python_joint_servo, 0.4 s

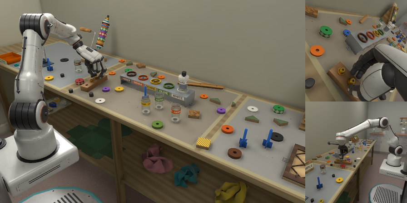R joints -43 31 83 -65 92 85, 593 316 858, 0 0 -100, 54 -84 0, 26, tips 21 43 177, 34 90 178, 9 91 178, -14 57 94, -31 55 85. Torso joints 375. Base. Camera -229 -932 1518, 63 59 -50, 69 -73 1
arm.servo_j([-0.756, 0.536, 1.449, -1.133, 1.606, 1.491])
arm.gripper.move(0.026)
arm.move_thumb(0.021, 0.043, 0.177)
arm.move_index(0.034, 0.090, 0.178)
arm.move_middle(0.009, 0.091, 0.178)
arm.move_ring(-0.014, 0.057, 0.094)
arm.move_little(-0.031, 0.055, 0.085)
torso.move(0.375)
base.move(0.000, 0.000, 0.000)

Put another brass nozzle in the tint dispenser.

arm.servo_j([-0.756, 0.541, 1.453, -1.130, 1.597, 1.500])
arm.move_thumb(0.021, 0.044, 0.177)
arm.move_index(0.034, 0.089, 0.178)
arm.move_middle(0.009, 0.089, 0.178)
arm.move_ring(-0.014, 0.057, 0.093)
arm.move_little(-0.030, 0.055, 0.085)
